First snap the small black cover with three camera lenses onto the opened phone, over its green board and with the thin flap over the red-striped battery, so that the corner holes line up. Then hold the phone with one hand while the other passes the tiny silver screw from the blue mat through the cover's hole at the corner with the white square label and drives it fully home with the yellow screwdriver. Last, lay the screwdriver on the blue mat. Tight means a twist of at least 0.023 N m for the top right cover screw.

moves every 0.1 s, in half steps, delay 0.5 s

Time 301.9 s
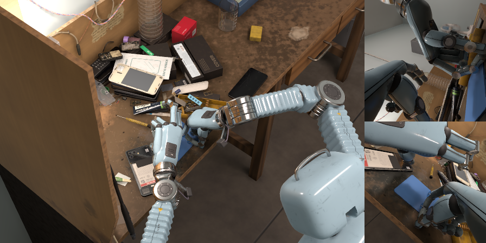C552 R511844498517598488419521554000t523577627i524592625m505562578r490558573l479558567e601812512 L482826498452557567468559426108t514471626i525345628m506345627r491437572l479439562e479827366

hold
R504500498
hold
hold
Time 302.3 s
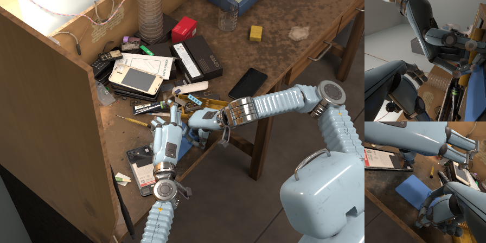C552 R512844497517598488419521554000t523578627i524592625m505562578r490558573l479558567e602812512 L482826498452557567468559426108t514471626i525345628m506345627r491437572l479439562e479827366

hold
R500498500
R500494500
R500492500
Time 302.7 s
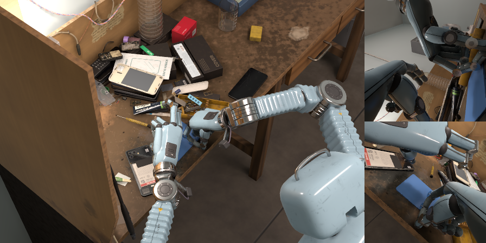C552 R512844497517598488419521554000t523578627i524592625m505562578r490558573l479558567e603812512 L482826498452557567468559426108t514471626i525345628m506345627r491437572l479439562e479827366

R500492500
R497494503
R496494505
R496496505
R496496505
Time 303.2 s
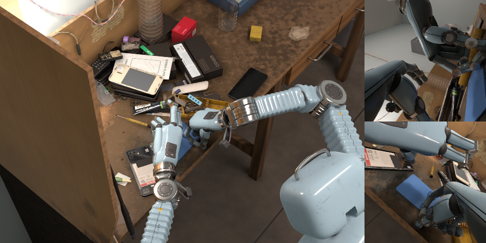C552 R512843497517598488419521554000t523578627i524592625m505562578r490558573l479558567e603812512 L482826498452557567468559426108t514471626i525345628m506345627r491437572l479439562e479827366

hold
hold
hold
R498502499
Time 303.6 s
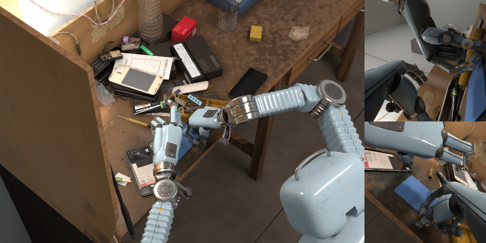C552 R512842497517598488419521554000t523578627i524592625m505562578r490558573l479558567e602811512 L482826498452557567468559426108t514471626i525345628m506345627r491437572l479439562e479827366

R497504500
R499504502
R499504502
hold
R501502498
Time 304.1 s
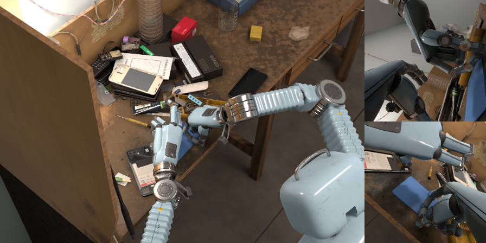C552 R511842498517598488419521554000t523578627i524592625m505562578r490558573l479558567e602811512 L482826498452557567468559426108t514471626i525345628m506345627r491437572l479439562e479827366

hold
hold
hold
R500500500
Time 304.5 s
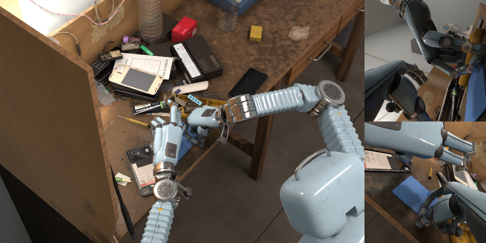C552 R511843498517598488419521554000t523578627i524592625m505562578r490558573l479558567e601812512 L482826498452557567468559426108t514471626i525345628m506345627r491437572l479439562e479827366

R497500500
R496500502
hold
R499498502
hold
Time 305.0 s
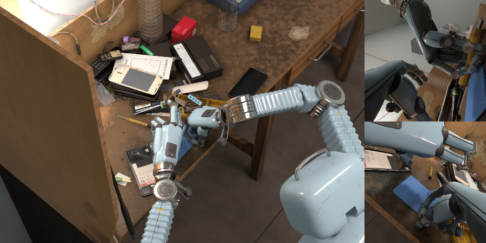C552 R511843498517598488419521554000t523578627i524592625m505562578r490558573l479558567e602812512 L482826498452557567468559426108t514471626i525345628m506345627r491437572l479439562e479827366

hold
R500498500
hold
hold
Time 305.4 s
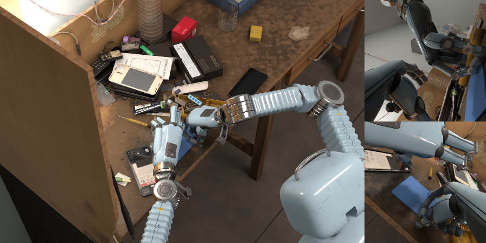C552 R510843499517598488419521554000t523578627i524592625m505562578r490558573l479558567e601812511 L482826498452557567468559426108t514471626i525345628m506345627r491437572l479439562e479827366

R501498498
R503498497
R504496498
R505498497
hold
R501502498
R501502498
R501502498
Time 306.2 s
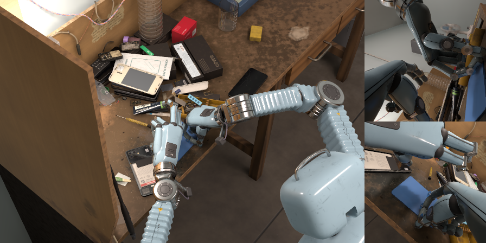C552 R510843499517598488419521554000t523578627i524592625m505562578r490558573l479558567e601812511 L482826498452557567468559426108t514471626i525345628m506345627r491437572l479439562e479827366

hold
hold
R500500500
R499500502
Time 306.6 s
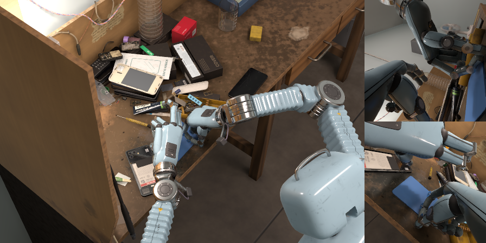C552 R511843498517598488419521554000t523578627i524592625m505562578r490558573l479558567e601812512 L482826498452557567468559426108t514471626i525345628m506345627r491437572l479439562e479827366

R497500503t500501500
hold
R498500499
Rt500501500
R500498500
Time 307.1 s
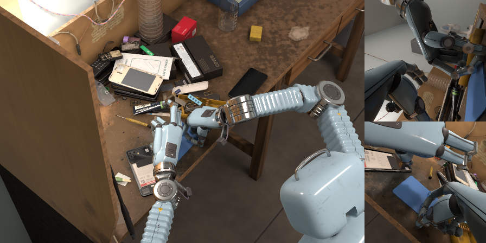C552 R511843498517598488419521554000t523578627i524592625m505562578r490558573l479558567e601812512 L482826498452557567468559426108t514471626i525345628m506345627r491437572l479439562e479827366

hold
hold
hold
hold
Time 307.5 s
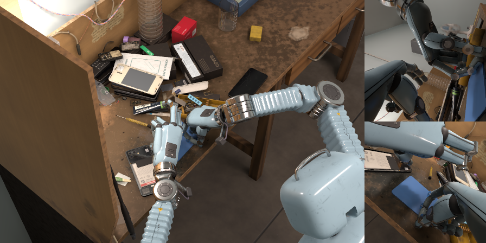C552 R510843499517598488419521554000t523578627i524592625m505562578r490558573l479558567e601812511 L482826498452557567468559426108t514471626i525345628m506345627r491437572l479439562e479827366

hold
R501498498503500503500
R505496497505500507500
R508494496505500509500e520494503
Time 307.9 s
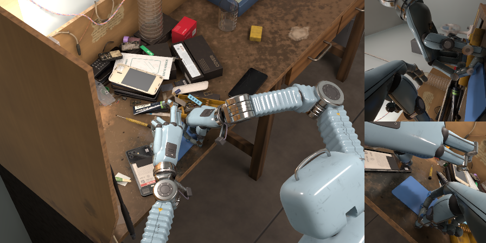C552 R510843499517598488419521554000t523578627i524592625m505562578r490558573l479558567e601812511 L482826498452557567468559426108t514471626i525345628m506345627r491437572l479439562e479827366

R509496495507500511500
R505500497507500508500
R503502497502500504500
R501502498500500503500
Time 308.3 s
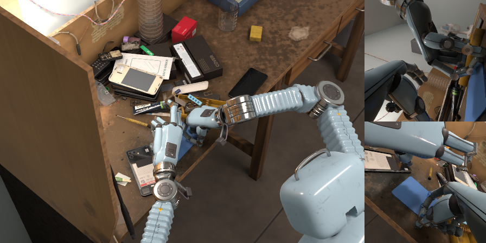C552 R510843499516598490418519554000t523578627i524592625m505562578r490558573l479558567e601812511 L482826498452557567468559426108t514471626i525345628m506345627r491437572l479439562e479827366

hold
R500502500
Rt499500500
hold
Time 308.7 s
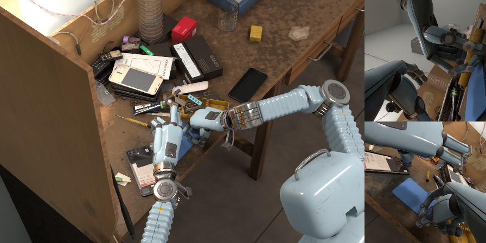C552 R511843498509599494417511555000t523578627i524592625m505562578r490558573l479558567e605812512 L482826498452557567468559426108t514471626i525345628m506345627r491437572l479439562e479827366

hold
hold
R500500500
R499500502t500499500
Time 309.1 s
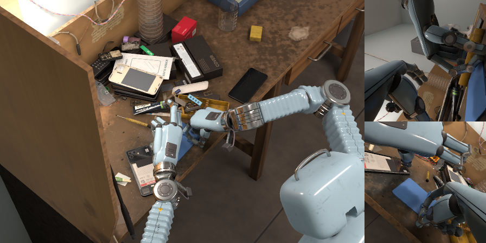C552 R511843498508599494417510555000t523578627i524592625m505562578r490558573l479558567e606812512 L482826498452557567468559426108t514471626i525345628m506345627r491437572l479439562e479827366

hold
Rt501500500
hold
hold
Rt500501500
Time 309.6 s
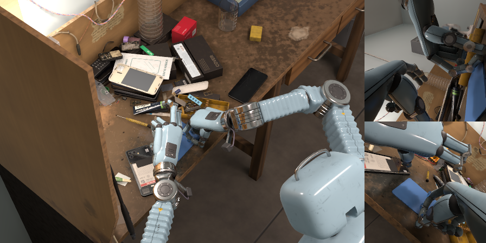C552 R511843498508599494417510555000t522578627i524592625m505562578r490558573l479558567e606812512 L482826498452557567468559426108t514471626i525345628m506345627r491437572l479439562e479827366

Rt499501500
Rt499502499
R500500500t499501500
R497500500t499499500
